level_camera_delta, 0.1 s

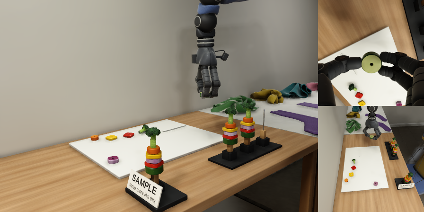R 162 196 1029, -1 100 -1, 15 -1 -99, 31, tips 0 -28 157, 15 25 159, -15 25 159. Camera 349, -1 21 98, 100 4 0

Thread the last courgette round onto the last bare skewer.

R531482461499486498485t500507497i500493497m500493497
